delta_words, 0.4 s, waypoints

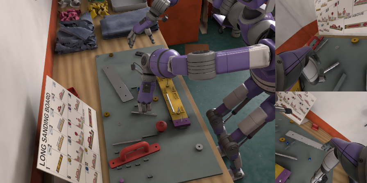R -27 754 1130, 0 100 0, -98 0 -19, 96, tips 15 -12 123, 21 106 124, 4 106 125, -13 107 122. L -29 874 776, -1 100 -7, 22 7 97, 8, tips 18 -31 106, 18 -64 108, 6 -43 74, -10 -40 66. Base. Camera 915, -5 70 72, 100 7 0

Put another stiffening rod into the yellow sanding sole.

R right 0t500500500i500500500m500500500r500500500 L right 1 down 39 away 1 tipaway 0 close 1i500501499m500500500r500500500 B500500500
